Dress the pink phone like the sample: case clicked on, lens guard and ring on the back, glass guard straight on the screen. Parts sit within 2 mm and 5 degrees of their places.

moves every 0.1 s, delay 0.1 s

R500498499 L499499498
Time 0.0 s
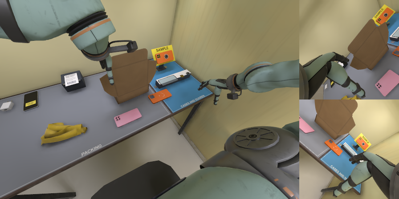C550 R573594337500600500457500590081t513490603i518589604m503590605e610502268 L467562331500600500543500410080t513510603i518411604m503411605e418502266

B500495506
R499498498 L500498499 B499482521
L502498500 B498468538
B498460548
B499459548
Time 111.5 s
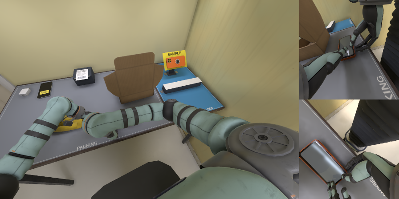C550 R461634314479564574526576441013t512526605i518552606m504552605e529596317 L439640315515590460420487441024t547413563i523380581m504372587e403599249

hold
Lm495507506
hold
R501498499t500498500i500502500m500502500
R502492496t500492500i500507500m500508500 L500502498499500503500m494508508
R503486494t500498500i500502500m500502500 L500503498501500503500
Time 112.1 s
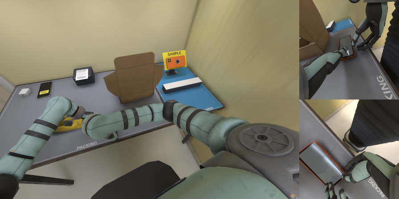C550 R461634312479564574526576441014t512526605i518553606m504553605e529596316 L439640315515590460420487441024t547413563i523380581m504372586e403599249

R505483494t500494500i500505500m500505500 L501503498502499503500
R508482496t500499500i500501500m500501500 L501503498502499503500m495507507e503505496
R512481500t500493500i500507500m500507500 L500504498502500504500
R515480502t500499500i500501500m500501500 L500504498503500504500m495506506
R516480503t501494500i500506500m500505500 L501504499503499503500
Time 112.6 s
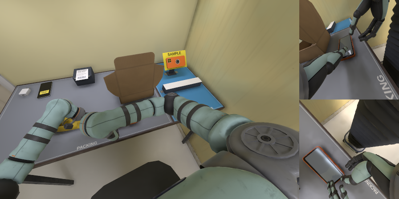C550 R464625310478564574526577441027t512520605i518559606m504559605e529590321 L439641315512593466421489440025t547413563i523380581m503372586e403601247

R516481504t501499500i499500500m500501500e510485512 L500504499502499503500m495506506
R515483504t500494500i500506500m500506500e510487510 L500503499501499503500
R512486503t500490500i500510500m500510500e508488508 L500503498501499503500
R507492502t500485500i500515500m500515500
Rt500482500i500518500m500517500 L500502499
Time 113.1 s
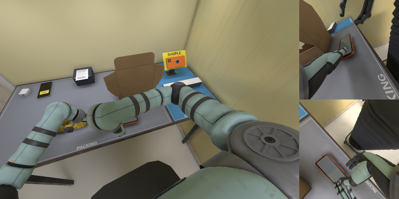C550 R472616312478564574526577441041t513513605i518566606m504566605e534581328 L439642315511596473421492439025t547413563i523380581m503371586e402603243

Rt500481498i500515499m500518500 L500502500498500502500
Ri500512498 Lm496506506
L500502499
hold
hold
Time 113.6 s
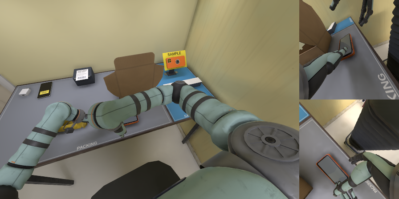C550 R473616312479564574526576441081t513490603i518589604m503589606e535581328 L439642315510596474421492439025t547413563i523380581m503371586e403603243

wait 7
Lm497507506
hold
hold
Lm496508507
hold
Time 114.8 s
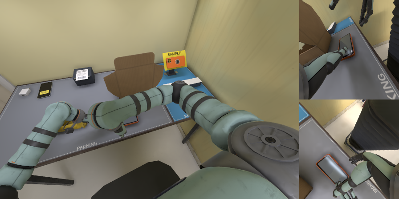C550 R473616312479564574526576441081t513490603i518589604m503589606e534581328 L439642315510596474421492439024t547413563i523380581m504372585e403604243

Lm496507507
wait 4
Lm496507508
hold
hold
Lm496506507
hold
Lm496505506
Lm496506506
Lm496507507
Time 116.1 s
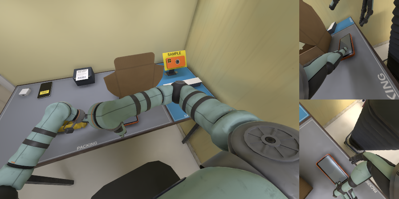C550 R473616312479564574526576441081t513490603i518589604m503589606e535581328 L439642315511596474421492439025t547413563i523380581m504371586e403604243

Lm496505505
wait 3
Lm497504503
hold
Lm497504503
Lm496504502
hold
Lm496503501
Lm497504502
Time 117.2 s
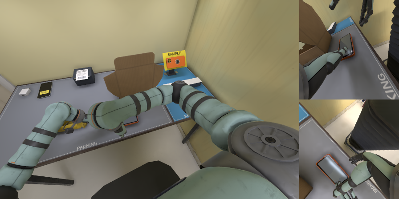C550 R473616312479564574526576441081t513490603i518589604m503589606e535581328 L439642315511596474421492439025t547413563i523380581m504371585e403604243

Lm497505503
hold
hold
R500498499 Lm497504505
Lm497504506
L500500499
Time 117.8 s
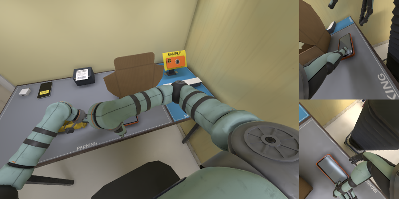C550 R473615312479564574526576441081t513490603i518589604m503589606e534580328 L439642315510596473421491439025t547413563i523380581m504371583e403603243

L500499500m497505506
L501498500m497505506
L501497500m497505506
L500497500m497505506
L500497499
